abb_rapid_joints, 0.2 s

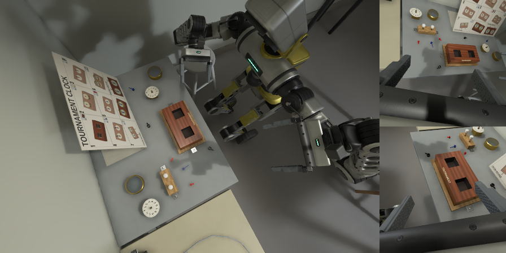R joints 60 35 -26 133 -98 89 -5, 369 -50 966, 36 71 -60, 93 -21 30, 110. L joints 13 91 49 116 -64 92 27, 328 332 1105, 69 -36 -63, -31 -93 20, 110. Torso joints 227. Base. Camera 595 317 1578, -17 -29 -94, -89 45 2
T_ROB_R: MoveAbsJ [60.0,34.5,-26.4,133.0,-98.4,89.3,-5.3], vmax, fine, tool0;
T_ROB_R: g_MoveTo 110.0;
T_ROB_L: MoveAbsJ [13.0,90.9,48.9,116.2,-64.1,92.2,26.7], vmax, fine, tool0;
T_ROB_L: g_MoveTo 110.0;
Set_torso [227.1];
Set_base [0.0,0.0,0.0];

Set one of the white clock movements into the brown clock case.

T_ROB_R: MoveAbsJ [63.2,35.3,-28.9,130.3,-101.2,93.4,3.1], vmax, fine, tool0;
T_ROB_R: g_MoveTo 70.0;
Set_base [-0.1,0.0,0.0];
